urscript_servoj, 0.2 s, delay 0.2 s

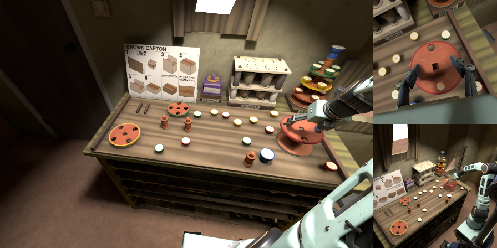R joints 52 20 21 112 11 22 -33, 531 -269 126, 49 -9 -87, -17 -99 0, 95. Torso joints 268. Base. Head 8 45. Camera 1 146 607, 70 10 -71, 14 -99 0
servoj([0.9003, 0.3546, 0.3659, 1.9478, 0.1996, 0.3849, -0.5834])
rq_move(80)
set_torso([0.268])
set_base([0.000, 0.000, 0.0000])
set_head([0.1364, 0.7862])

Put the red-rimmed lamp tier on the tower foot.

servoj([0.9118, 0.3780, 0.3679, 1.9609, 0.2042, 0.3509, -0.5995])
rq_move(102)
set_base([0.000, 0.000, -0.0002])
set_head([0.1375, 0.7877])
